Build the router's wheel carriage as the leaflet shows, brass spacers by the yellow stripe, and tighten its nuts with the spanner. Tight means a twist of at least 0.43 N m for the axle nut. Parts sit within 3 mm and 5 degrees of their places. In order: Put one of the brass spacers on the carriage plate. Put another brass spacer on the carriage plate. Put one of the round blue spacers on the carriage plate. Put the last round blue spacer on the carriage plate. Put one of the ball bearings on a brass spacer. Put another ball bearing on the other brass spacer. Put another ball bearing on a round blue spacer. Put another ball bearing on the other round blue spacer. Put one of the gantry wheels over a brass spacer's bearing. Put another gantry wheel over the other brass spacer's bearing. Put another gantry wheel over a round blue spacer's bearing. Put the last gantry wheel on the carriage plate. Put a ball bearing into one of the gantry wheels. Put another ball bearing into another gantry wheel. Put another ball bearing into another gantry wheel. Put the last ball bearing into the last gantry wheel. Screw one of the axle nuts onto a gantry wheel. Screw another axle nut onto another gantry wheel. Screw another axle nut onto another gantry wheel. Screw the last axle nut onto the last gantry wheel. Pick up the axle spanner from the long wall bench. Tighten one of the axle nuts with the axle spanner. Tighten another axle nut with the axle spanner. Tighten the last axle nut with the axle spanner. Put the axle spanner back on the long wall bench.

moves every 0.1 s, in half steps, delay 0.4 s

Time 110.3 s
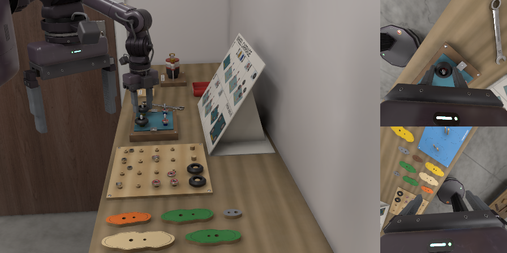C523 R452567416500600500423500436110e395486369 L458633596500600500579500562043e395529615

L498498500500500500510
L498498500500500500507
hold
L498498498
hold
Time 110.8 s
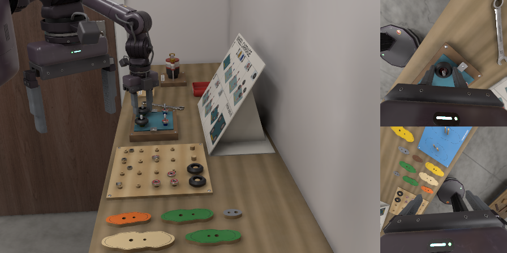C523 R452567416500600500423500436110e395486369 L458634596500600500579500562043e395530615

hold
hold
hold
L498474498
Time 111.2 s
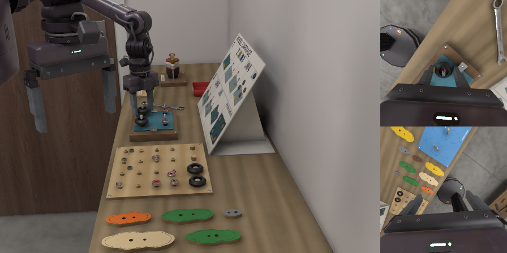C523 R452567416500600500423500436110e395486369 L458634596500600500579500562050e395530615

L500452496
L505450484
L514458465
L529470434
Re504498504 L540484411e577486483
L545492397
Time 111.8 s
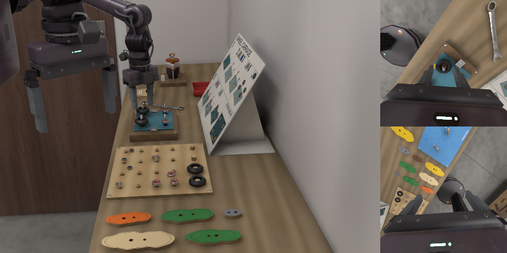C523 R452567416500600500423500436110e395486369 L458628596500600500579500562050e393529615

L549494396
L545498395
L545498395
L547498394e594494437
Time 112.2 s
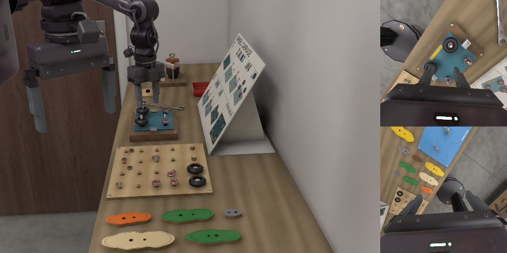C523 R452567416500600499423499436110e395486369 L465622580500600500579500562050e402528613

L547500394e588494434
L547498394e581502426
L547498396e575504421
L547498396e570504415
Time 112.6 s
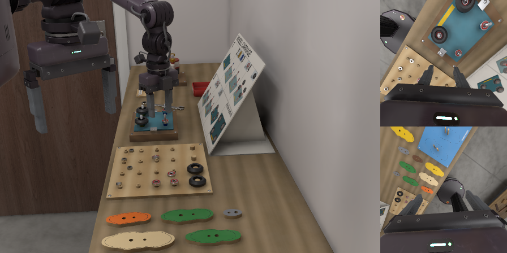C523 R452567416500600500423500436110e395486369 L476622557499600500579500562050e423526604

L545500397e562508407
L545508399e555514402
L541518405e547518400
L535534423
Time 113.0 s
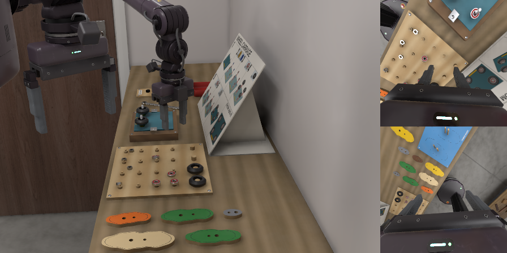C523 R452567416500600500423500436110e395486369 L487622534499600500579500562050e441526588

L522548446
L510548475
L504538494
L500520502
